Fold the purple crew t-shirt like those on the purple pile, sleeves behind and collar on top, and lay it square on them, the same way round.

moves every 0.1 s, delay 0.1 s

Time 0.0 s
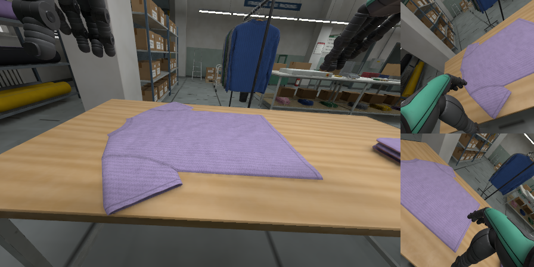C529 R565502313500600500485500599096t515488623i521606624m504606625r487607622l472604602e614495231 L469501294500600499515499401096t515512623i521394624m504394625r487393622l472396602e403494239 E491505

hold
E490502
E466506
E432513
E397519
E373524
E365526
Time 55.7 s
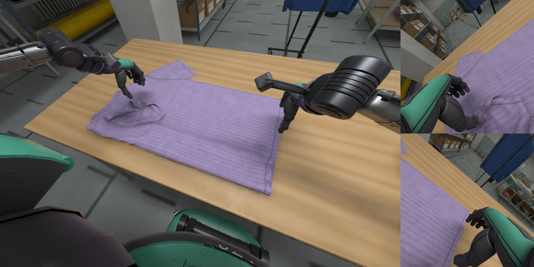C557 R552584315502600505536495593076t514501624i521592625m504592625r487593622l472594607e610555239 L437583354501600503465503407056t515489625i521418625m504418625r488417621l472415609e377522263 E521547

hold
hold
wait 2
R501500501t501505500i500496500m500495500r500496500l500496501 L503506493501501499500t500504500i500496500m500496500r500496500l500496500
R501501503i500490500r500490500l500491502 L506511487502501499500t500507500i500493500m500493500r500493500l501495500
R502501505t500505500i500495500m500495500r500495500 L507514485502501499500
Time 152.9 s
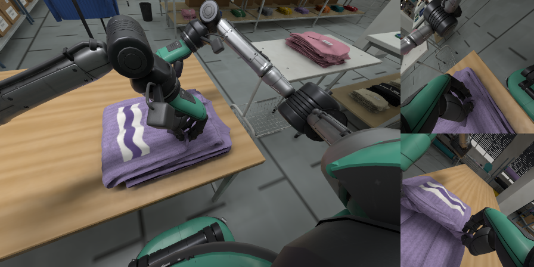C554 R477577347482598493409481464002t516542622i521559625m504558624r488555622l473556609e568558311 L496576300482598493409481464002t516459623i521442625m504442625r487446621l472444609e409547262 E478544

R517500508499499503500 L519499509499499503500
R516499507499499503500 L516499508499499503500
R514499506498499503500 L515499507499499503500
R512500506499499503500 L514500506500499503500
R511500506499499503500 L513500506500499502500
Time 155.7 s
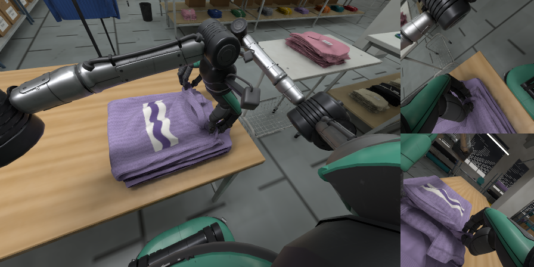C554 R495581356466593485415463462001t516543622i521559625m504558624r488555622l473556609e574562308 L516581309466593485415463462002t516460623i521442625m504442625r487446621l472444609e435538275 E478544

R511503505498500504500 L511503504499500504500e515487503
R511503505498500504500 L511503504498500504500e517488503
R509504503499500503500 L509503503499500503500
R506505502499500502500 L506504502499500502500
R503504501 L503503501
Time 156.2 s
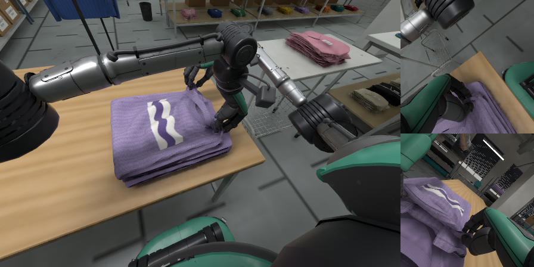C555 R499583358461590483418457463001t516543622i521560625m504558624r488555622l473556609e575563307 L520582311460590483418457463002t516460623i521442625m504442625r487446621l472444609e442533276 E478544

R502502501t500509497 L502503501
R502501501t500504499i499494498m500498500r500501500l500502500 L502502501t501493497i500505498m500502499r500498500l500498500
R503500501t499495501i500499499m500502500r500505500l499506500 L503500501t500501500i500501500m500499500r500495500l500495500
R504499501t499488502i500504500m500506501r500508499l499509500 L504499501t499510502i500494501m500494501r501491500l500492500
R504498501t499490502i500502500m500504500r500506499l500506500 L504499501t499508502i500496501m500496501r500493500
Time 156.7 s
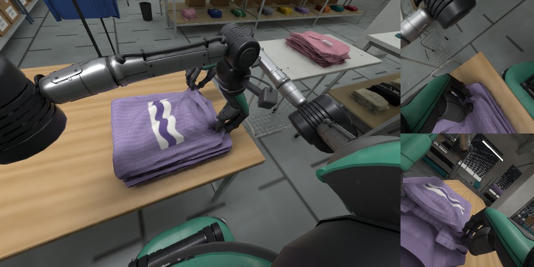C555 R501584358460590482418456463005t516539623i521560625m504559624r488558622l472560609e575563307 L522584312460590482418456464004t515461623i521442625m504441625r487443621l472441609e444534276 E478544

R504498502t499487502i500508501m500507501r500508500l500508500 L504498501t500513501i500491500m500492500r500491500l500492500
R504498502501500499500t500495500i500503500m500502500r500503500l500503500 L504498502501500499500t500503500i500498500m500499500r500498500l500497500
R504497501501500497500t500492500i500507500m500507500r500507500l500507500 L504497502502500497500t500506500i500494500m500494500r500494500l500493500e499496500
R505496501502500495500t500499500i500501500m500501500r500501500l500501500 L505496502502500495500t500501500i500499500m500499500r500498500l500497500e496494500
R505495501502500494500t500494500i500506500m500506500r500506500l500506500 L505494501502500494500t500507500i500493500m500493500r500493500l500492500e494493500
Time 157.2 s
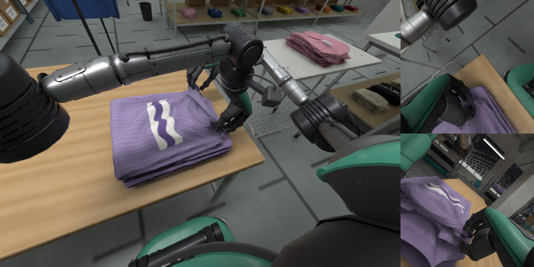C555 R503583359463591483417459463027t515526624i521567625m504567625r488568621l472570609e576562307 L524583313462591484417459463024t515473624i521434625m504434626r487434621l472431609e446534276 E478544

R506494502503500494500t500498500i500503500m500503500r500503500l500503500 L505494501503500494500t500501500i500499500m500499500r500499500l500499500e493494500
R505490502503500493500t500493500i500508500m500508500r500508500l500508500 L505491502504500493500t500506500i500494500m500494500r500494500l501494500e490493499
R505487502504500491500t500498500i500502500m500502500r500502500l500502500 L505488502504500491500t500501500i500499500m500498500r500498500l501499500e488494499
R503485501505500490500t500493500i500506500m500506500r500506500l500506500 L504485501504500490500t500507500i500493500m500493500r500493500l500493500e483495497
R501483500505500489500t500498500i500501500m500502500r500502500l501502500 L501483500504500489500t500502500i500499500m500499500r500499500l500499500e479493496
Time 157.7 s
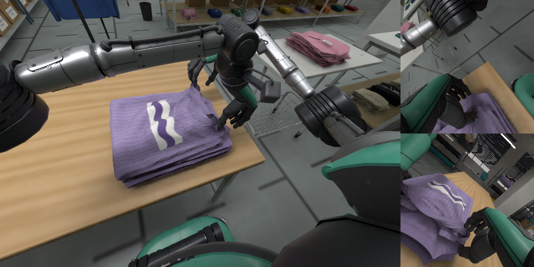C555 R506579361475596489412472461039t515520624i521574625m504574625r488574622l472576609e577558308 L527578314475596489412472461034t515478624i521428625m504428626r487427621l473425609e441530276 E478544

R497481498505500489500t500494500i500506500m500506500r500506500l501506500 L497481498505500489500t500507500i500494500m500494500r500494500l500494500e476489495
R494480497504500489500t500498500i500502500m500502500r500502500l500502500 L494481497505500489500t500501500i500499500m500499500r500499500l500499500e473492494
R491481496504500490500t500495500i500505500m500504500r500505500l500504500 L491482496504500489500t501507500i500493500m500493500r500493500l500494500e473498493
R490483496504500491500m500503500r500503500 L491484496503500491500
R494489497503500494500 L494490497502500494500
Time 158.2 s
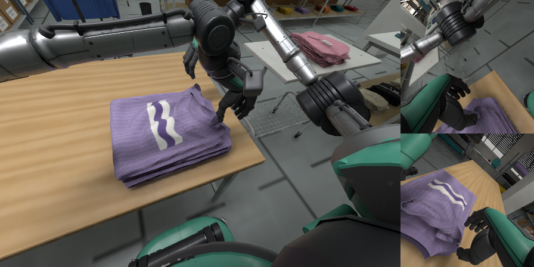C554 R504570360493600497409492460051t515514624i521580625m504580625r488580622l472582609e575552311 L525570313493600497409493459048t515485625i521422626m504421626r487421622l472419610e430527274 E478544

hold
L500500500
R500500500
hold
hold
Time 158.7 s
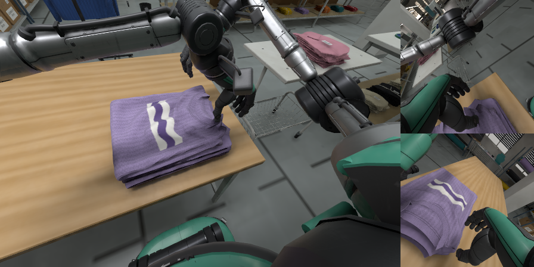C554 R503569360497600499409497459054t515512624i521581625m504581625r488582621l473583609e573550312 L524568313497600498409496459054t515488625i521419626m504418626r487418622l472417610e425528272 E478544

hold
R499500499 L499499500
hold
hold
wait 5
R492502495499500501500 L488502497499500502500
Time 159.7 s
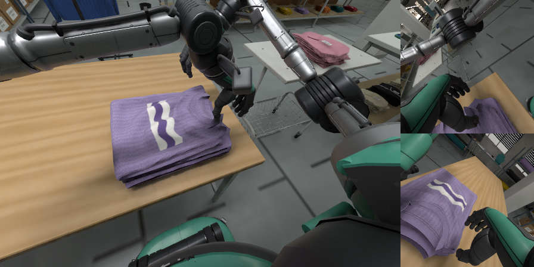C554 R503569360497600499409496459054t515512624i521581625m504581625r488582621l473583609e573550312 L524568313497600498409496459054t515488625i521419626m504418626r487418622l472417610e425528272 E478544

R484505491499500503500 L477503494498500504500
R480507489499500503500 L471504493498500505500
R482508490499500503500 L472505494498500505500
R485508491498500503500 L477506495498500504500
R488508493498500503500e501505499 L481507495498500504500
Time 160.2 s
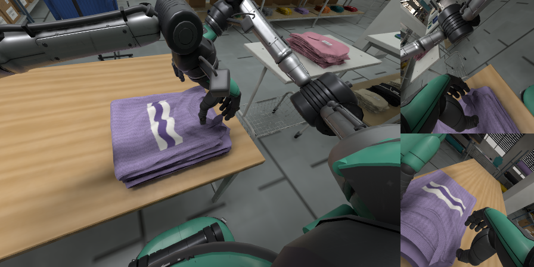C554 R496571356493600497409493459054t515512624i521581625m504581625r488582621l473583609e572553312 L514570311491600496409490460054t515488625i521419626m504418626r487418622l472417610e419528270 E478544

R491508494499500503500 L486507497499500504500e492498496
R493509496 L490508497499500503500e496498498
R495509497499500502500 L495509498499500503500e499499499
R497511498499500502500 L497512499e501503501
R498511499499500502500 L499513500499500502500
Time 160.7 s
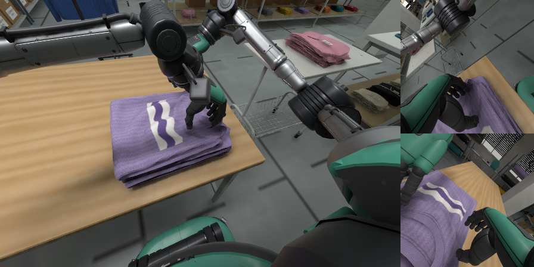C554 R491576353489599495409488460054t515512624i521581625m504581625r488582621l473583609e572555311 L507574309485599494410484460054t515488625i521419626m504418626r487418622l472417610e415528268 E478544

R499512500499500502500 L499514500499500502500
R499509500 L500512499
R500508499500500501500 L500510499
R501505500 L503506500
R503503502 L506503502
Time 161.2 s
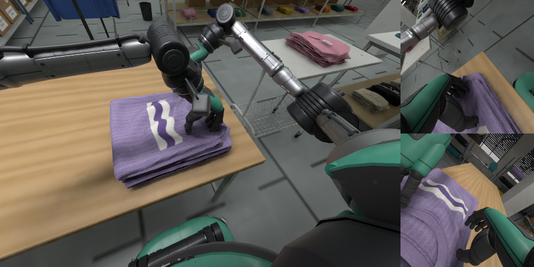C555 R491581352486599494410485460054t515512624i521581625m504581625r488582621l473583609e572558310 L506580309483598493410481460054t515488625i521419626m504418626r487418622l472417610e416530268 E478544

R506502503 L511501504
R508502503 L514501505
R509501504 L516501506
R509501504 L515501505500500500500
R508501504 L513501504
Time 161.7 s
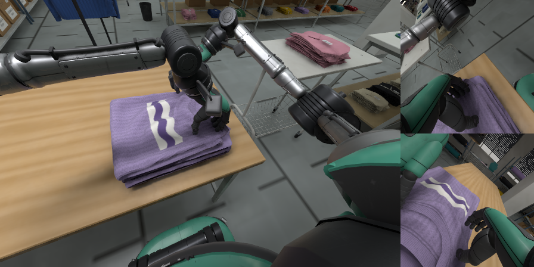C555 R493582354486599494410485460054t515512624i521581625m504581625r488582621l473583609e573558309 L512581311483598492410481460054t515488625i521419626m504418626r487418622l472417610e421530271 E478544

R507501504 L511501504
R507501503 L510502503
R507501503 L509502503
R507501503 L509501503
R506500503 L510501504
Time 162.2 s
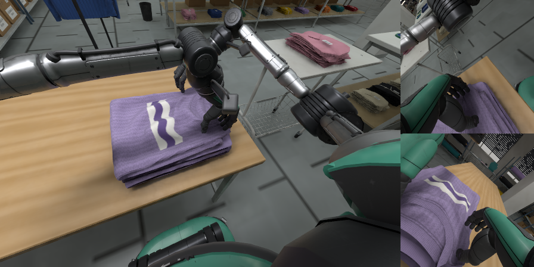C555 R497583356486599494410484460054t515512624i521581625m504581625r488582621l473583609e575558309 L518582313483598492410481460054t515488625i521419626m504418626r487418622l472417610e427531273 E478544

R507500503 L512501503e512497503
R508500504 L512500504
R508500504 L512499504
R507500503 L510500503
R506497502 L507498502
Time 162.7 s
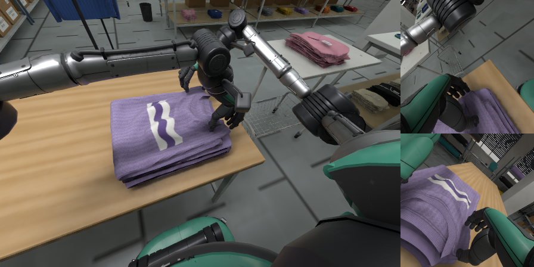C554 R501584358486599494410484460054t515512624i521581625m504581625r488582621l473583609e575557309 L523583315483598492410481460054t515488625i521419626m504418626r487418622l472417610e433531275 E478544

R504494502 L504495501
R503489501500500499500 L502490500501500499500
R502485500501500498500 L501485499501500498500
R502481500501500498500 L500480499502500497500
R502478500501500497500 L500476499502500496500
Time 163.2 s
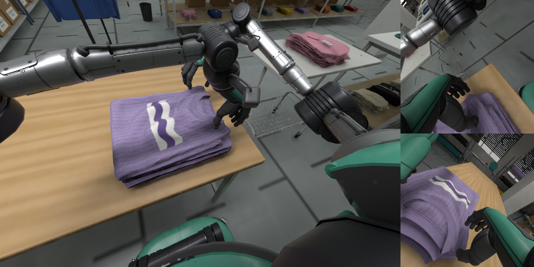C554 R503580359487599494410486460054t515512624i521581625m504581625r488582621l473583609e576556309 L525579315484598493410482460054t515488625i521419626m504418626r487418622l472417610e434530275 E478544

R501474500501500497500 L501473499502500496500e494485498
R500474500502500497500 L500473499501500496500e495483498
R500482499 L500482499
L500492499
R500499500 L500499499500500500500
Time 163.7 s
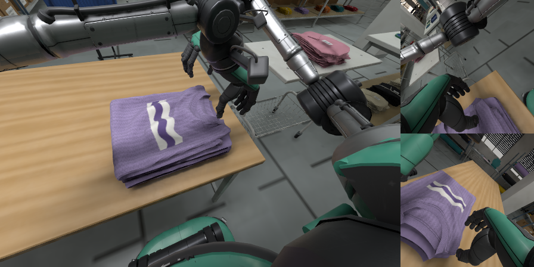C554 R504569359491600497409491460054t515512624i521581625m504581625r488582621l473583609e575551312 L526567315490599496409489460054t515488625i521419626m504418626r487418622l472417610e431524274 E478544

hold
hold
L500500500
hold
hold
R501500500
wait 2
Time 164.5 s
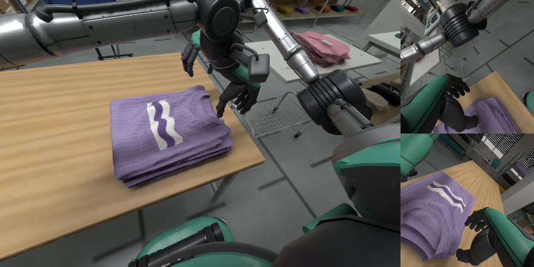C555 R504568359492600496409491460054t515512624i521581625m504581625r488582621l473583609e575551312 L526567315490599496409489460054t515488625i521419626m504418626r487418622l472417610e431524274 E478544

hold
R503492499500502499500t500495500i500505500m500505500r500505500l500506500 L490491496500498499500t500505500i500495500m500495500r500495500l500495500
R506483498500504499500t500489500i500511500m500511500r500511500l500507499 L481482492501497499500t500510500i500490500m500490500r500490500l501493499
R508478496501506499500t500484500i500515500m500515500r500515500l500510497 L474476490501496499500t500515500i500485500m500485500r500486500l501490497
R508479495500506500500t501483499i500515500m500517500r500514500l500512495 L474477489500495499500t500517499i499486500m500483499r500485500l500487494
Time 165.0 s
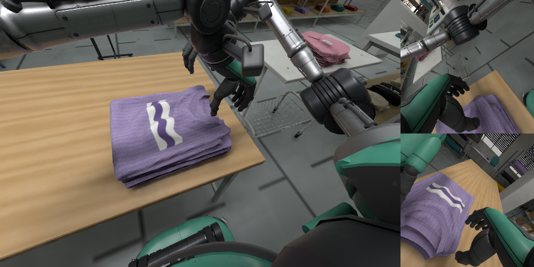C555 R506564359492600497408492463069t514505625i521589626m504589625r487589622l473589609e576550311 L521563313491600496410490457068t515494625i521412626m504411626r487411622l473411609e427523272 E478544

R509481496500506500500t501485499i500511500m500515500r500512500l500512495 L474479490500495499500t500515498i500486498m500485499r500486500l499489495
R509482497500506500500 L474481490500495499500r500490500e474490486
R510484497500507499500i500505499r500507500l499506497 L473483490500495499500i500495499l499494497
R510485496500507499500r500504500e513492496 L472485489500494499500i500498500l499494497
R511487496500507499500 L471487488500494499500t500501500l499494497
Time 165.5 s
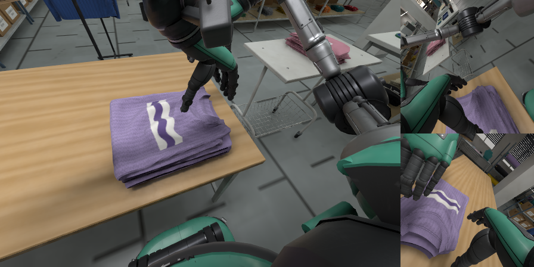C555 R510555357493600498404493474096t515488623i521604625m504606625r487606622l472602603e581547310 L508553308494600496414493449096t515512623i521394624m504394625r487394622l473402605e414518266 E478544

R512488496500507499500 L470489488501494500500l499495497
R512489495500507499500 L470490489501494500500
R513489496500508499500 L470490489500493499500
R513489495500508499500 L469490488500493499500
R514489495500508499500 L469491488500493500500e477496475
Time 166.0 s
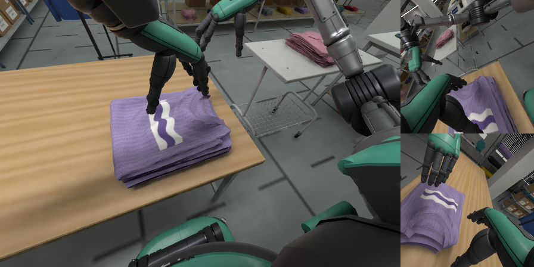C555 R517550355494600499401494487096t515488623i521605625m504606625r487607622l472604603e588544307 L492548302496600497421495439096t515512623i521394624m504394625r487393622l473399604e401518256 E478544

R514490495500508499500 L468491488500493500500
R515490495500508499500 L468492488500492499500
R515490495500508499500 L467492488500492499500
R515491495500509499500 L466492487500492500500
R516491495500509499500 L466493487500492500500
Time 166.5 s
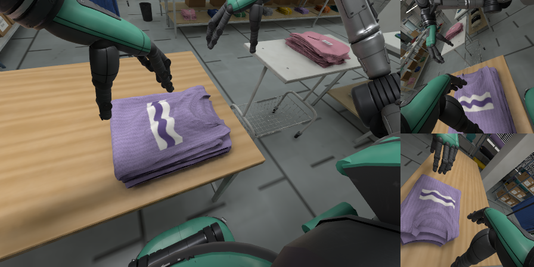C554 R524545353496600500400496501096t515488623i521605625m504606625r487607622l472604603e595542303 L476543296498600498430497429096t515512623i521394624m504394625r487393622l473399604e389518242 E478544

R517492495500509499500 L466494487501491500500
R517492495500509499500 L465494487501491500500
R517493495500509499500 L464494487500491500500e486501462
R518493495500510499500 L463495487500491500500
R519495495499510499500 L463496486500490500500
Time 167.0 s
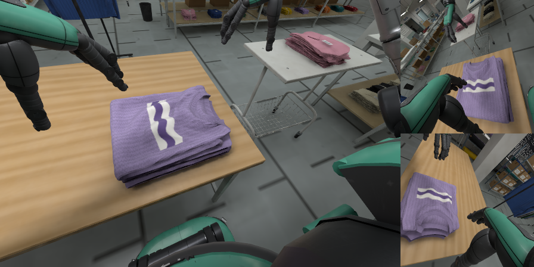C555 R533541351498600501402497517096t515488623i521605625m504606625r487607622l472604603e603539297 L458540290499600499442498419096t515512623i521394624m504394625r487393622l473399604e381520224 E478544

R519496494499510499500 L463496485500490500500
R519496494499510499500 L462497486500490500500
R520497494500511499500 L461498486501490500500
R519498494500510499500 L463499487501490500500
R513499496500507499500 L476499491500493500500
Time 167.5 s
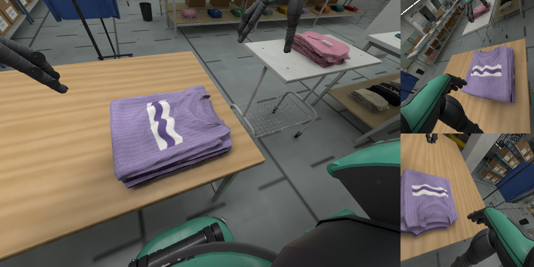C555 R543539348499600500407499536096t515488623i521605625m504606625r487607622l472604602e611535288 L438539283500600500457500410096t515512623i521394624m504394625r487393622l473399604e377523203 E478544

hold
hold
hold
hold
hold
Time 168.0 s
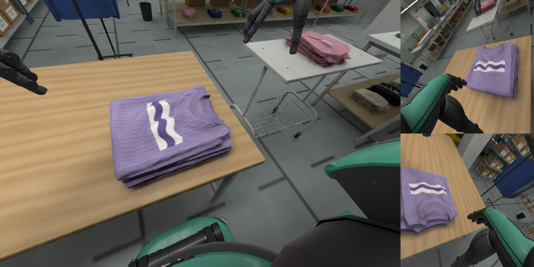C555 R545539347500600500408500540096t515488623i521605625m504606625r487607622l472604602e614532284 L434539281500600500461500408096t515512623i521394624m504394625r487393622l473399604e377524197 E478544

hold
hold
hold
hold
hold
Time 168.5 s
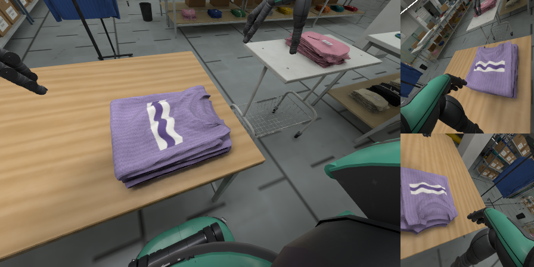C555 R545539347500600500408500539096t515488623i521605625m504606625r487607622l472604602e614533284 L434539281500600500461500408096t515512623i521394624m504394625r487393622l473399604e377524197 E478544

hold
hold
hold
hold
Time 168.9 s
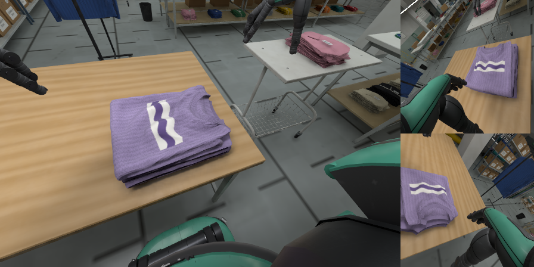C554 R545539347500600500408500539096t515488623i521605625m504606625r487607622l472604602e614533285 L434539281500600500461500408096t515512623i521394624m504394625r487393622l473399604e377524197 E478544

hold
hold
hold
hold
hold
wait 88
done
